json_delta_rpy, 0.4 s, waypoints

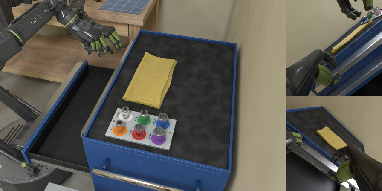R 545 -1 1056, 4 1 -100, 100 8 4, 29, tips 15 25 124, 23 69 125, 6 69 125, -10 40 66, -21 39 59. L 560 158 959, 52 -7 -85, -84 13 -53, 24, tips 16 -28 123, 24 -67 125, 6 -67 125, -10 -40 65, -21 -39 59. Base. Camera 961 -797 1674, -19 69 -70, 96 27 0

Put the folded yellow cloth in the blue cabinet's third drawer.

{"right": {"position": {"x": 126.1, "y": -102.0, "z": -15.5}, "rotation": {"roll": 0.8, "pitch": -4.9, "yaw": -2.1}, "thumb": {"thumb_x": 0.1, "thumb_y": -0.2, "thumb_z": 0.0}, "index": {"index_x": 0.0, "index_y": 0.1, "index_z": 0.0}, "middle": {"middle_x": 0.0, "middle_y": 0.1, "middle_z": 0.0}, "ring": {"ring_x": 0.0, "ring_y": 0.0, "ring_z": 0.2}, "little": {"little_x": 0.4, "little_y": 0.0, "little_z": -0.5}}, "left": {"position": {"x": 120.2, "y": -22.9, "z": 76.1}, "rotation": {"roll": 3.3, "pitch": 21.1, "yaw": 4.3}, "grip": 0.32, "thumb": {"thumb_x": -1.0, "thumb_y": 3.5, "thumb_z": 0.5}, "index": {"index_x": 0.0, "index_y": -2.5, "index_z": 0.2}, "middle": {"middle_x": 0.0, "middle_y": -2.5, "middle_z": 0.5}, "ring": {"ring_x": 0.0, "ring_y": 0.2, "ring_z": 1.6}, "little": {"little_x": 0.0, "little_y": 0.0, "little_z": 1.0}}, "base": {"forward": -0.1, "left": 0.3, "turn_left": 0.0}}
